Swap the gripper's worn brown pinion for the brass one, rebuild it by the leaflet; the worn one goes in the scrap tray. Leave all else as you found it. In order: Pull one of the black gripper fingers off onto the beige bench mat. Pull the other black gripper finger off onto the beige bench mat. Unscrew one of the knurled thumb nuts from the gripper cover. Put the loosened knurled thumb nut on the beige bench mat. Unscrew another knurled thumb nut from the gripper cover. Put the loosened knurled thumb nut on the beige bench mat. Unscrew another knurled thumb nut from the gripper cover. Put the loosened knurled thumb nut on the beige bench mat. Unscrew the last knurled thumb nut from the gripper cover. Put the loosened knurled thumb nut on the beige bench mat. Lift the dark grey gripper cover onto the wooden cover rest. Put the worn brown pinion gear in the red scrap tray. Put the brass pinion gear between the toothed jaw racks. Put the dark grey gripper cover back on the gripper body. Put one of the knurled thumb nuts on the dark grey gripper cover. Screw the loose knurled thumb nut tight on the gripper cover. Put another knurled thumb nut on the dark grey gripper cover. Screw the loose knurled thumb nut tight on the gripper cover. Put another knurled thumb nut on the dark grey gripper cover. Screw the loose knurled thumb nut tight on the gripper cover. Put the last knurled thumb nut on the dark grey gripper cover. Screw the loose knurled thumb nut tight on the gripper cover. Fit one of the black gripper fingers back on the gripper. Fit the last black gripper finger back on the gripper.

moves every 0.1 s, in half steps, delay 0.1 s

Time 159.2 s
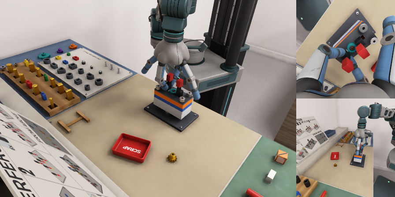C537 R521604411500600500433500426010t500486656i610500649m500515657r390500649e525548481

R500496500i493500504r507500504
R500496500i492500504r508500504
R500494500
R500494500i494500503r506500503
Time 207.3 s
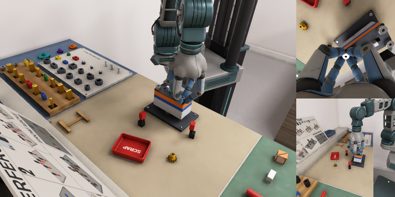C537 R531606395500600500559500581013t500484658i517500657m500517658r484500657e526527466

R500488500
R500486500
R500486500
hold
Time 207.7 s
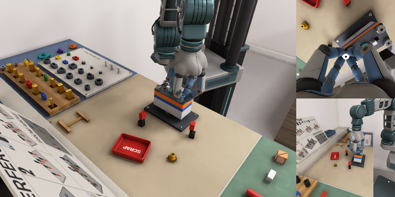C537 R531604395500600500559500581013t500484658i517500657m500517658r484500657e526527466

R500496500
hold
hold
R504490500500512500500
R512484497500528500500
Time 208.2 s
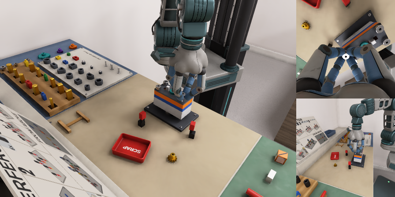C537 R531602395500600500559500581013t500484658i517500657m500517658r484500657e526527466

R528488494500552500500
R545498489500576500500t500506497i492500496m501492496r506500497
R557508486500594500500m501491496r507500497
R563514484500604500500i491500496m501490495r508500496
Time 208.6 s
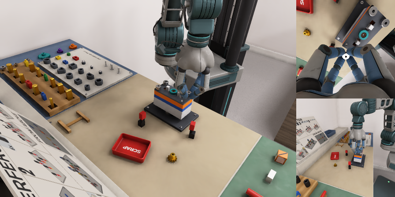C537 R537600394500600500584500554013t500484657i517500657m500516657r484500657e529527465

R561514486500602500500m501490495
R555514486500596500500m501490495
R545520489500584500500
R534528492500574500500
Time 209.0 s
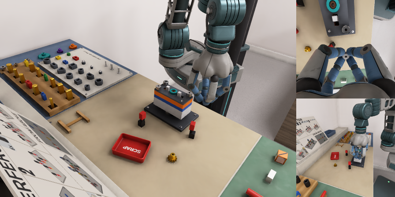C537 R550603390500600500599500484013t500485657i517500657m500516657r484500657e535527460

R520538497500574500500
R510546499500580500500
R504558500500592498500e501508486
R500564500498604498500e501510484
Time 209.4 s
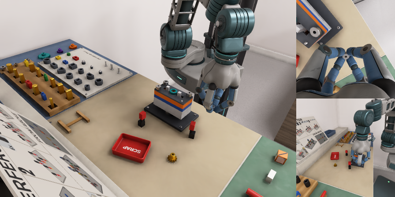C537 R555611389499600500575501434013t500485657i517500657m500516657r484500657e538528457

R498566500500608500500e505508482
R500562500500598500500e507508480
R500550500500564500500
R498534502498528500500t500505498i493500497m501493497r506500498
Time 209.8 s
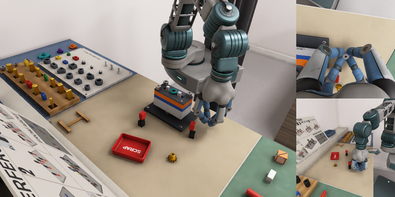C537 R555625389500600501510501400013t500485657i517500657m500516657r484500657e539530452

R500518502t500502499i498500499m500498499r502500499
Rt500499500i501500500m500501500r499500500
Rt500497500i503500500m500503500r497500500
Rt500495500i505500500m500505500r495500500
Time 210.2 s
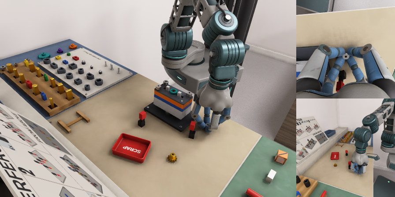C537 R555630389500600500497500400014t500484658i518500657m500517658r484500657e540531451

hold
Ri502500500r498500500
Rm500501500
Rt500499500
Rr499500500
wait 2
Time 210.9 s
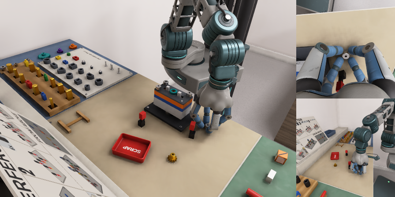C537 R555630389500600500498500400024t500478658i522500657m500522658r479500657e540531451

R500482500t500505500i495500500m500495500r505500500
R500462500500506500500r505500500
R498438500500528500500t500505500i495500500m500495500
R498420502500552500500t500505500i495500500m500495500r505500500
